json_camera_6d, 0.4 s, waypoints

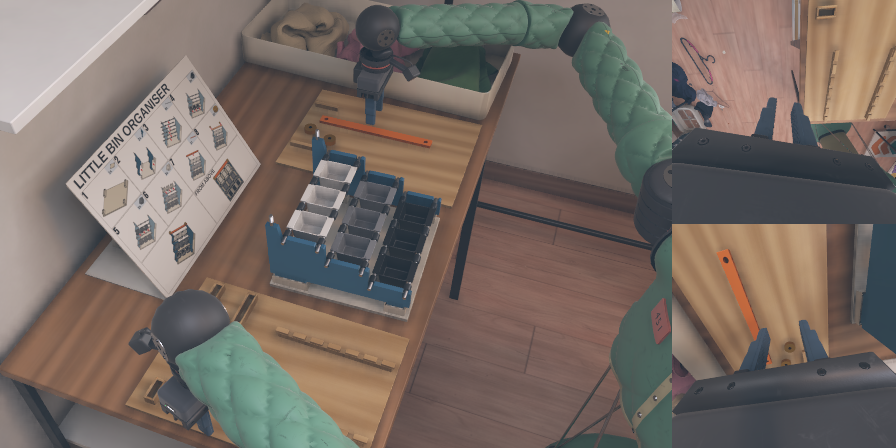R 84 -247 1562, 1 69 72, -34 68 -65, 42. L -166 262 960, 0 69 72, 60 -58 55, 22. Camera 1105, 0 -69 -73
{"right": {"position": [0.084, -0.247, 1.562], "rotation": [0.940, 0.241, -0.243, -0.342, 0.681, -0.647], "gripper": 0.042}, "left": {"position": [-0.166, 0.262, 0.960], "rotation": [-0.797, -0.437, 0.416, 0.603, -0.578, 0.549], "gripper": 0.022}}

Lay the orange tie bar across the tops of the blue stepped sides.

{"right": {"position": [0.116, -0.264, 1.652], "rotation": [0.935, 0.253, -0.247, -0.354, 0.680, -0.643], "gripper": 0.042}, "left": {"position": [-0.166, 0.262, 0.961], "rotation": [-0.797, -0.437, 0.417, 0.604, -0.578, 0.548], "gripper": 0.022}}
